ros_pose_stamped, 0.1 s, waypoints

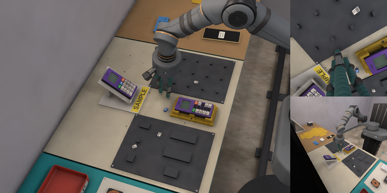R 560 -118 801, 6 -7 -100, -98 -18 -5, 25. Camera 265 735 1830, 27 -59 -76, -94 -34 -7
pose: {position: {x: 0.5603, y: -0.1177, z: 0.8014}, orientation: {x: 0.768, y: -0.639, z: 0.045, w: 0.006}}
gripper: {position: 0.0251}

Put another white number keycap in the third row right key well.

pose: {position: {x: 0.5597, y: -0.1158, z: 0.8054}, orientation: {x: 0.754, y: -0.656, z: 0.043, w: 0.011}}
gripper: {position: 0.0291}
